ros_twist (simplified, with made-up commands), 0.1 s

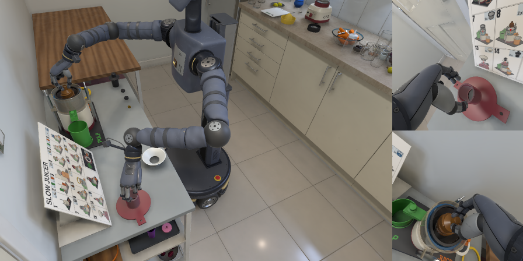R 652 -144 1005, 1 1 -100, 100 0 1, 12, tips 15 32 124, 24 59 125, 6 60 125, -10 42 56, -22 42 51. L 520 436 846, 0 0 -100, -50 -87 0, 54, tips 15 -12 125, 24 -82 125, 6 -82 126, -10 -40 66, -21 -39 59. Base. Camera 560 1033 1718, -34 -63 -69, -90 44 4

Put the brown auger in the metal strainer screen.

right_twist: {linear: {x: 0.000, y: 0.000, z: 0.000}, angular: {x: 0.00, y: 0.00, z: 0.00}}
right_gripper: {position: 0.000}
right_thumb: {thumb_x: 0.000, thumb_y: 0.000, thumb_z: 0.000}
right_index: {index_x: 0.000, index_y: 0.000, index_z: 0.000}
right_middle: {middle_x: 0.000, middle_y: 0.000, middle_z: 0.000}
right_ring: {ring_x: 0.000, ring_y: 0.000, ring_z: 0.000}
right_little: {little_x: 0.000, little_y: 0.000, little_z: 0.000}
left_twist: {linear: {x: 0.000, y: 0.000, z: 0.000}, angular: {x: 0.00, y: 0.00, z: 0.00}}
left_gripper: {position: 0.054}
left_thumb: {thumb_x: 0.000, thumb_y: 0.000, thumb_z: 0.000}
left_index: {index_x: 0.000, index_y: 0.000, index_z: 0.000}
left_middle: {middle_x: 0.000, middle_y: 0.000, middle_z: 0.000}
left_ring: {ring_x: 0.000, ring_y: 0.000, ring_z: 0.000}
left_little: {little_x: 0.000, little_y: 0.000, little_z: 0.000}
cmd_vel: {linear: {x: 0.000, y: 0.000}, angular: {z: 0.00}}
